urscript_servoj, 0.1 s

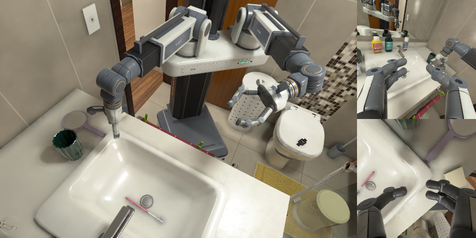R joints 47 93 76 -6 -90 131, 379 -563 978, -3 -11 -99, -100 -2 3, 34, tips 0 -26 129, 12 25 131, -12 25 131. L joints -16 100 109 70 -73 31, 574 -209 1216, 9 -96 -27, -96 -16 25, 39, tips 0 29 145, 12 -28 146, -12 -28 146. Torso joints 684. Camera 868 -515 1662, -55 24 -80, 29 95 9
servoj([0.8278, 1.6263, 0.076, -0.0977, -1.5629, 2.2923]) # right
rq_move(187) # right
set_thumb([0.000, -0.026, 0.129]) # right
set_index([0.012, 0.025, 0.131]) # right
set_middle([-0.012, 0.025, 0.131]) # right
servoj([-0.2805, 1.7405, 0.109, 1.2210, -1.2664, 0.5379]) # left
rq_move(176) # left
set_thumb([0.000, 0.029, 0.145]) # left
set_index([0.012, -0.028, 0.146]) # left
set_middle([-0.012, -0.028, 0.146]) # left
set_torso([0.684])

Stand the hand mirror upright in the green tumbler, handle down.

servoj([0.9064, 1.6202, 0.080, -0.0801, -1.5792, 2.4570]) # right
rq_move(186) # right
set_index([0.012, 0.024, 0.131]) # right
servoj([-0.3588, 1.6709, 0.138, 1.4418, -1.1884, 0.5874]) # left
rq_move(174) # left
